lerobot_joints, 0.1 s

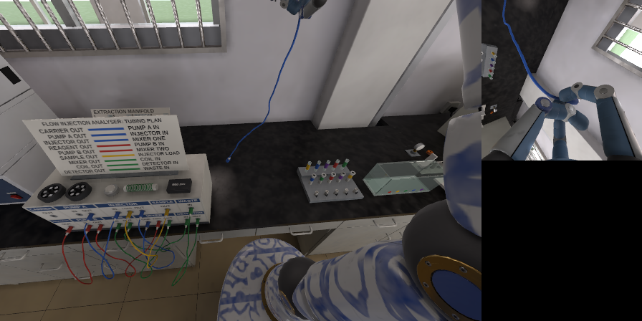R joints -27 -13 -16 62 -11 80 6, 443 -2 701, 78 0 -62, 62 -1 78, 14, tips 0 29 102, 8 0 128, -8 0 128. Torso joints 543. Base. Head -5 47. Camera 19 144 747, 68 -6 -73, -9 -100 0
{"j1.pos": -27.1, "j2.pos": -13.1, "j3.pos": -16.5, "j4.pos": 61.6, "j5.pos": -11.3, "j6.pos": 79.7, "j7.pos": 6.4, "grip.pos": 10, "thumb_x.pos": 0.0, "thumb_y.pos": 28.7, "thumb_z.pos": 101.9, "index_x.pos": 7.7, "index_y.pos": 0.0, "index_z.pos": 128.1, "middle_x.pos": -8.3, "middle_y.pos": -0.1, "middle_z.pos": 128.0, "t1.pos": 543.0, "forward.pos": 0.0, "left.pos": 0.0, "turn_left.pos": 0.0, "pan.pos": -5.0, "tilt.pos": 47.0}

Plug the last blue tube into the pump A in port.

{"j1.pos": -27.1, "j2.pos": -13.1, "j3.pos": -16.5, "j4.pos": 61.6, "j5.pos": -11.3, "j6.pos": 79.8, "j7.pos": 6.4, "grip.pos": 9, "thumb_x.pos": 0.0, "thumb_y.pos": 28.7, "thumb_z.pos": 102.0, "index_x.pos": -7.9, "index_y.pos": -0.4, "index_z.pos": 116.7, "middle_x.pos": 6.9, "middle_y.pos": -0.9, "middle_z.pos": 116.5, "t1.pos": 543.0, "forward.pos": 0.2, "left.pos": -0.1, "turn_left.pos": 0.0, "pan.pos": -5.0, "tilt.pos": 47.0}
